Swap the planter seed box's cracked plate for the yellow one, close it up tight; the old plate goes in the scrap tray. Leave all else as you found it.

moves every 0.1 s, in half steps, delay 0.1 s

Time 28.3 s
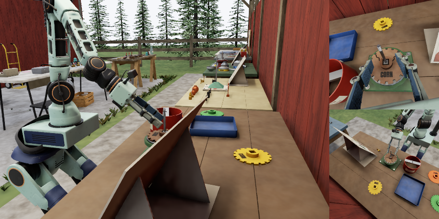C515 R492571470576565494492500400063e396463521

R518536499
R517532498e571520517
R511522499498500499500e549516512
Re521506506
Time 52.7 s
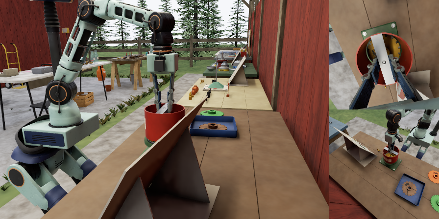C515 R498558470501600500596500473026e429473523

R500508500
R500508500
R500506500
R500504500
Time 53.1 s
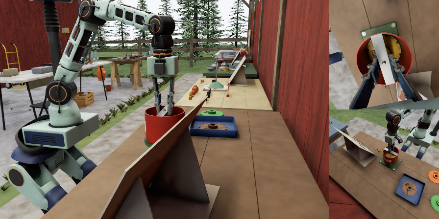C515 R498560470500600500596500473026e429473523

R500502500
R500500500
hold
hold
R500498500
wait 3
R500500500500500500514
hold
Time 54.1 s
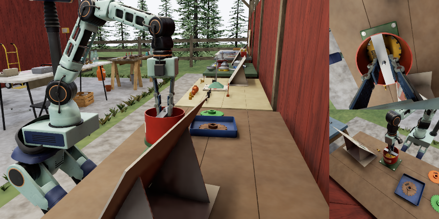C515 R498561470500600500596500473026e429473523

hold
hold
R500494500
R500476500
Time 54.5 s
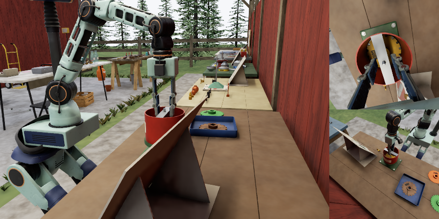C515 R498561470500600500596500473040e430473523

R495462496
R489466484
R478480463500500500503
R465496435500500500503
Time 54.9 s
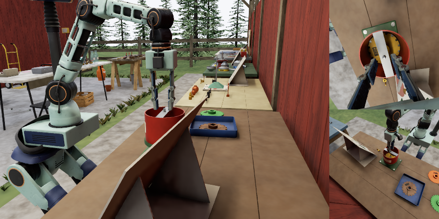C515 R496554467501600500596499473040e428472522

R451508416500500500503
R449520410
R447528408
R447536408
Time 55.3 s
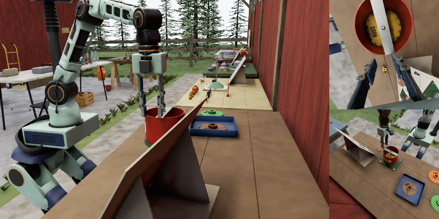C515 R486557449501600500596499473043e428473516

R449546412
R456562420499502502500
R465576435
R476588456
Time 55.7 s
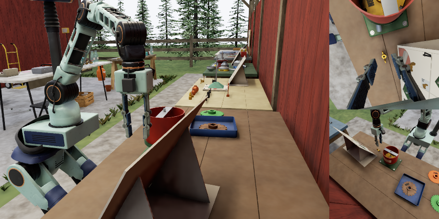C515 R476568431500600501596500473043e432477506

R487584477
R496564492
R500542497
R500516500
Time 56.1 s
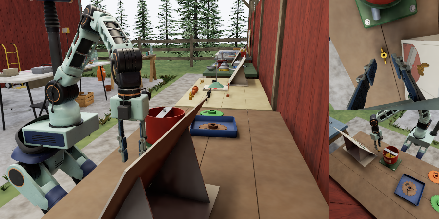C515 R474584426500600500596500473043e437482499

R500504500
hold
hold
R500514500
R499530502
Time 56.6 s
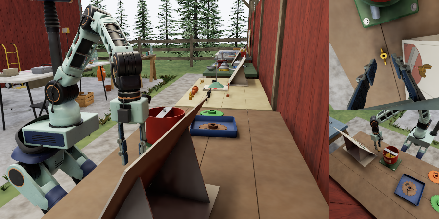C515 R474586426500600500596500473043e437483499

R499538502
R500538500
R500534500
R500526500
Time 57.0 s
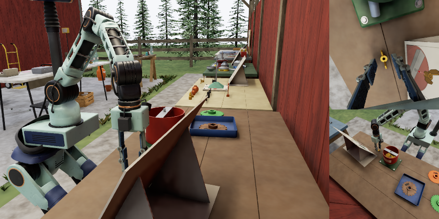C515 R474593426500600500596500473043e439485498

R500512500
hold
hold
R500500500500498500460
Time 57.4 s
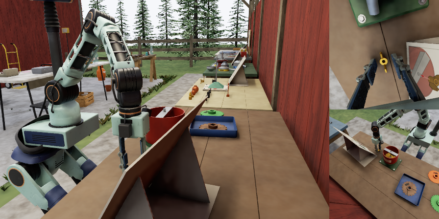C515 R474596426500600500596500473043e440486497

R500500500500498500460
R500500500500500500460
R500500500500500500463
hold
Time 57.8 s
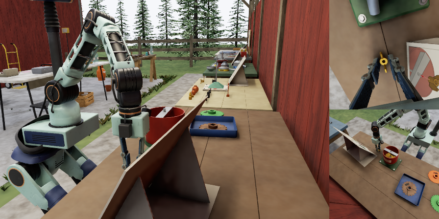C515 R474596426500600500596500473020e440486497

hold
hold
hold
R500478500500498500500e498494509
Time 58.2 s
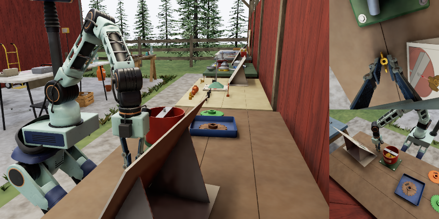C515 R474596426500600500596500473019e440486497

R500454500500494500500e491486515
R500426503500488500500
R502410507500482500500
R506398512500478500500
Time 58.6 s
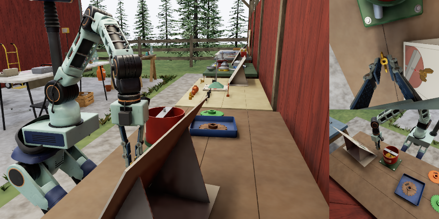C515 R474585426500600500598499480019e438483499

R511398519500478500500
R518400532502478501500
R526408545502478501500
R535424560502478501500
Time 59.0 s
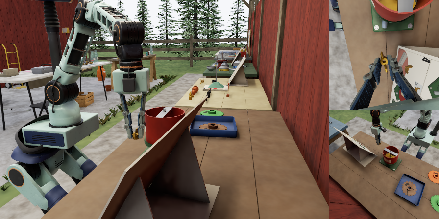C515 R476566431501600500600499494019e431477504

R542440573500478500500
R549456584500478500500
R550466589502476501500
R553478589502478501500
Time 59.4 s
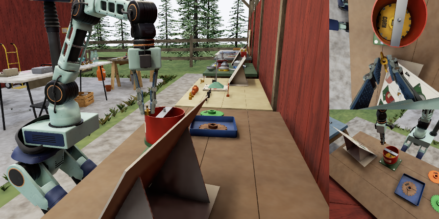C515 R484552446501600499599499511019e426472512

R551486590502478501500
R546498578500482500500
R536506561501486498500
R521516534501490498500
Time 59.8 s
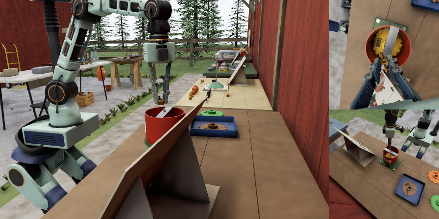C515 R496549466500600499596500528019e425471518

R509522515
R500518503
hold
hold
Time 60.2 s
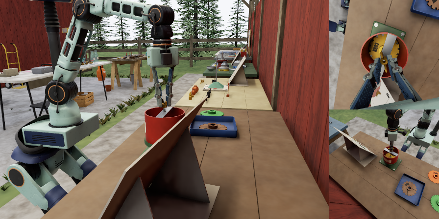C515 R498552470500600500595500531019e425471519

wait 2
R501502498
R501504498
R501506498
R500508500
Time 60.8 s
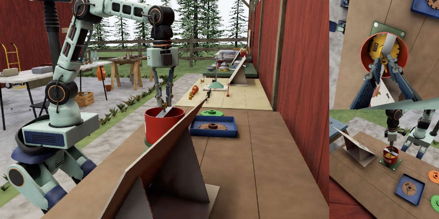C515 R498553469500600500595500531019e425471519

R500508500
R500508500
R500508500
R500508500
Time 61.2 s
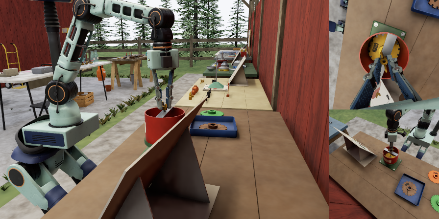C515 R498555469501600500595500531019e426471519

hold
hold
R501502498500542500500
R501502498500586500500
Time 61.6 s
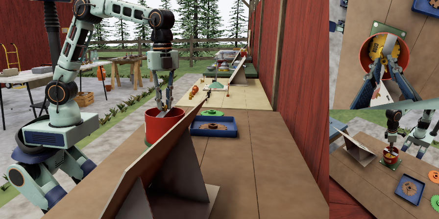C515 R498555469500600500596500528019e426471519

R501502498500604500500e515506519
R501502498501604498500
R501502498501606498500
R501502498500606500500
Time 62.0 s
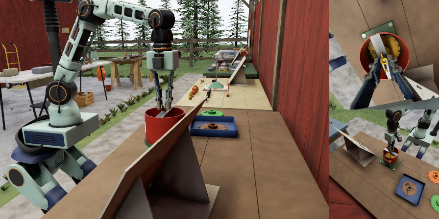C515 R498555469500600500589500454019e428472522

R501502498500606500500
R501504498500598500513
R501502498500564500500
R500502500500522500500
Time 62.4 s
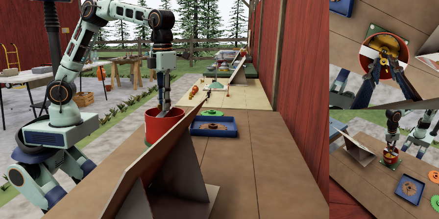C515 R498556469500600500535500406027e431474525

hold
R502496501
R502482501
R499468502500500500468
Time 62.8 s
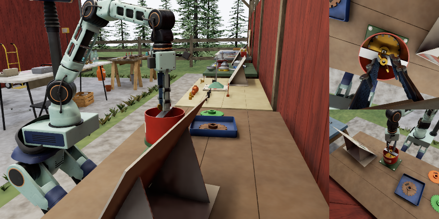C515 R498555469500600500531500405032e431474526

R494466511
R492472524
R489490537
R489506540
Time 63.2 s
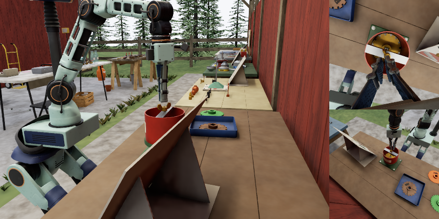C515 R497549473501600500531500405001e428472527

R492520527
R501524508500498500500
R531518493500488500500
R556506483500478500500
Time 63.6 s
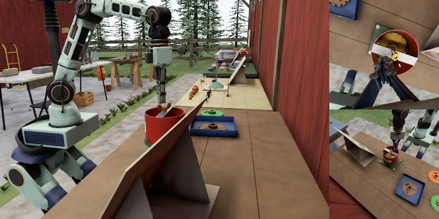C515 R496552477501600500533500406000e424470529

R552502462499472502500
R528500441500472500500
R494500432501472498500
R461500439500472500500
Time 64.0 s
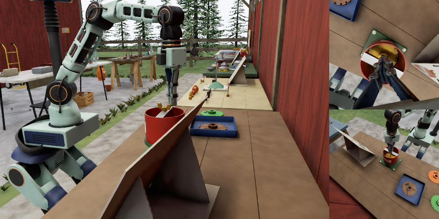C515 R505553468500600500551500414000e436477524

R438500469498472499500
R430500502498472499500
R445498538498472499500
R469500560499472502500
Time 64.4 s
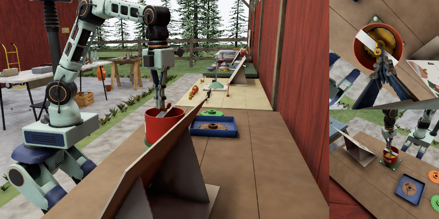C515 R493553464501600500568499427000e428472521

R504500566500472503500
R536500558500472503500
R561500532502472501500
R570500501500472500500e564532499
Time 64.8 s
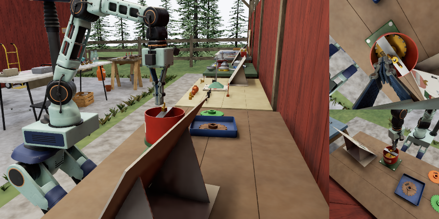C515 R495553477500600499582499443000e422469525

R557502463500472500500
R535502441501472498500
R497500432501472498500
R465500437500472500500
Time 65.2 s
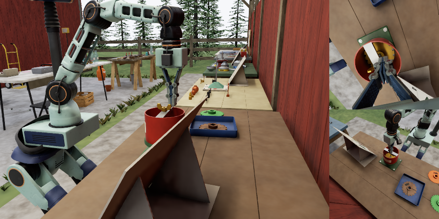C515 R505553469500600500592500461000e434476522

R439500465498472499500
R430500499498472499500
R440498535500472500500
R463500557499472502500
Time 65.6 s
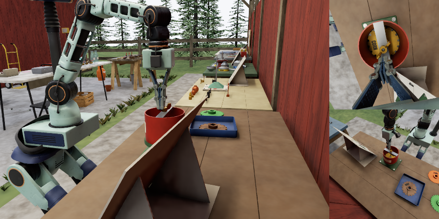C515 R493553464501600500598499482000e427472519

R503502568499472502500
R535500563500472503500
R559500535502472501500
R569502503502474501500
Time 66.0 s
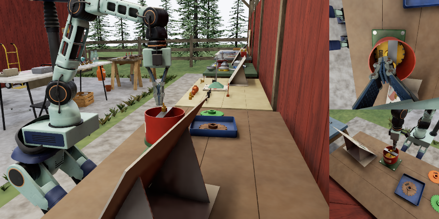C515 R495553476500600499600500503000e420469523

R559502467502474501500
R535502441500472500500
R500500432500472497500
R467500439498472499500
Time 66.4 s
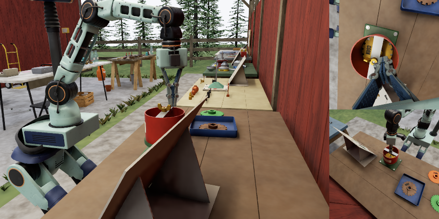C515 R505553469500600500597500524000e432475519

R441500465500472500500
R429500493499472502500
R440500529500472500500
R463500557500472500500
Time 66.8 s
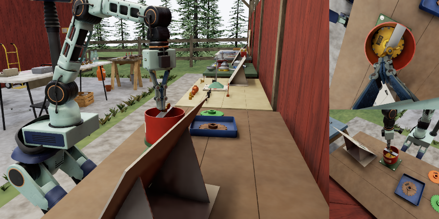C515 R493554463501600500590500544000e426472516

R497500569499472502500
R529498563499474502500
R557500537500472503500
R569502508502472501500
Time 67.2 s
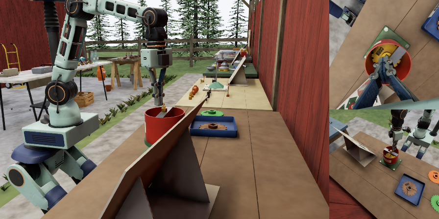C515 R493553475501600499581500559000e418468521

R562502469502472501500
R541502443501472498500
R505502431500472497500
R472500435498472499500
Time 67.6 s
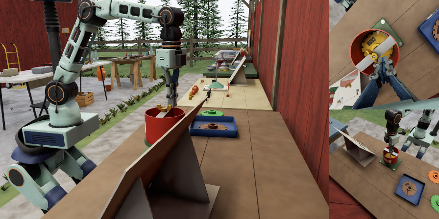C515 R505554469500600500564500577000e430474517

R445498460498474499500
R432500490498474499500
R438500528498472499500
R456498550499474502500
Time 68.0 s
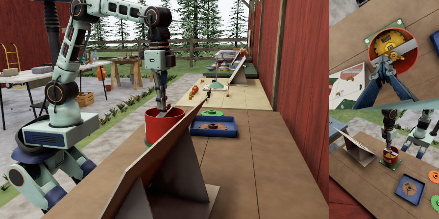C515 R494554463501600500547500588000e424471514

R478486538500484503500
R497474518500494503540
R513472503502500501540
R526480500502500501540
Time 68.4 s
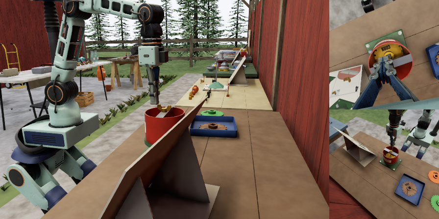C515 R489551470501600499538500593000e416468517

R532494497500500500536
R532502497
R526502500
R516500499
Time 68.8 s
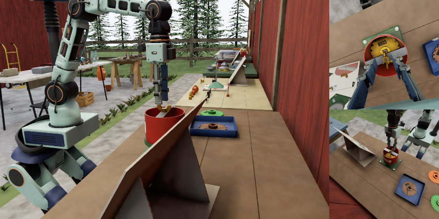C515 R496549470500600500538500593042e421470516

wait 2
R500500500
hold
R500502500
R500516500500504500500
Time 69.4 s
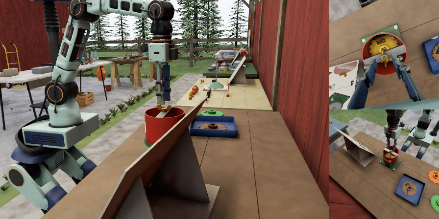C515 R498549470500600500538500593042e423470516

R502530501500506500500
R502536501
R500530500
R500518500
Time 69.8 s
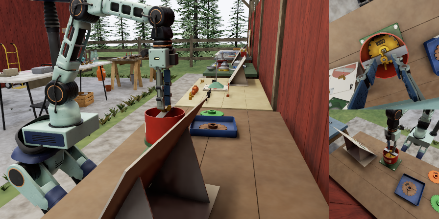C515 R498554470500600500540500592042e424471516

hold
hold
R500500500500500500460
R500500500500500500460
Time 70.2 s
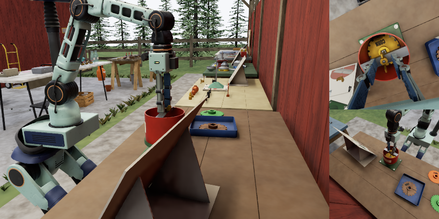C515 R498556470500600500540500592042e424471516

R500500500500500500460
R500500500500500500465
hold
hold
